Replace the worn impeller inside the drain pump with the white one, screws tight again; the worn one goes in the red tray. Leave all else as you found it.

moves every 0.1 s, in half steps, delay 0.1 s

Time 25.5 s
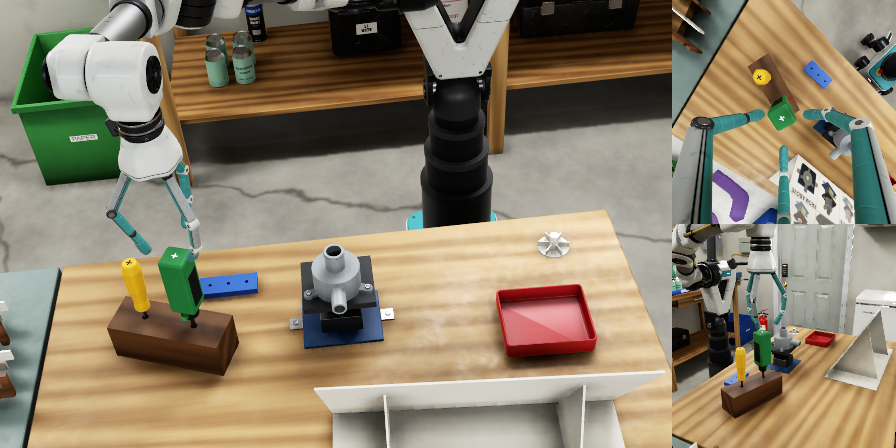C543 R423736495500600500597500524067t500460700i535520700m465520700e428684583

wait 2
R500514503
R497536503500500503500
R495566503e483524504
R496590505e473540506
R498606506500498500500e468556506
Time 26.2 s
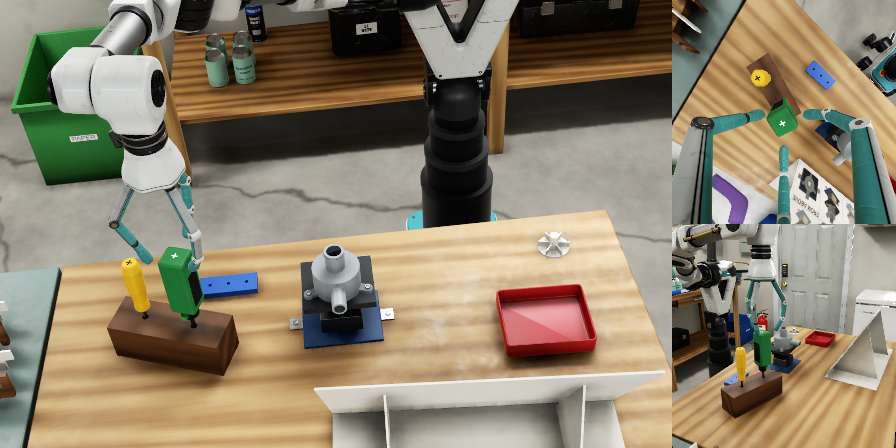C543 R422743495499600500597501524067t500460700i535520700m465520700e426685584

R500616506e470558503
R500616506e473556506
R503606505
R503584503
R501560496
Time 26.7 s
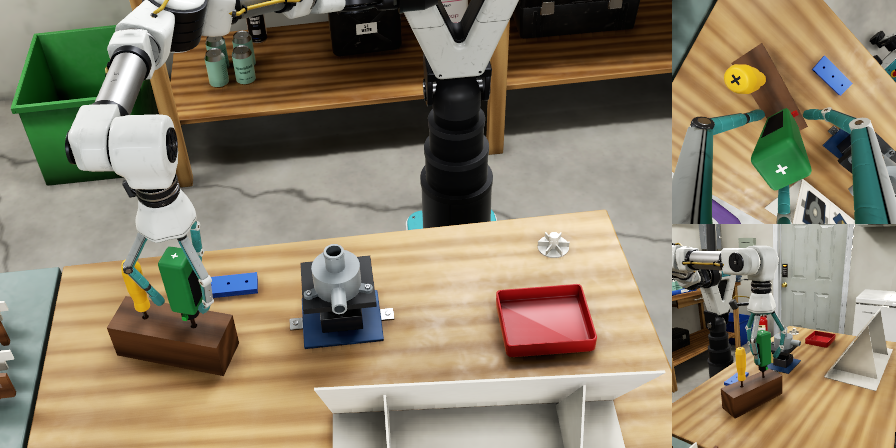C543 R422766496499600501597500525067t500460700i535520700m465520700e420695586

R499534486
R499516480
R497504476
R496500478
R496498483
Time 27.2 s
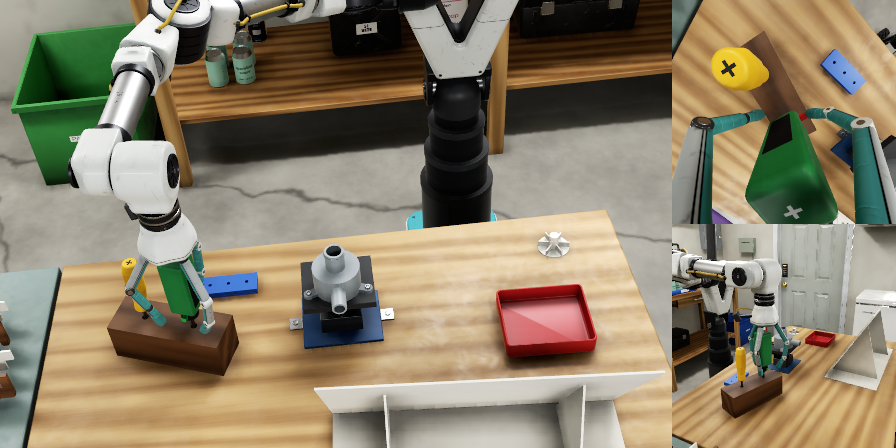C543 R421773492500600501597500525071t500460700i539523700m465520700e422699583

Ri494496499
hold
R502496504
R505490515i496497500
R509480526
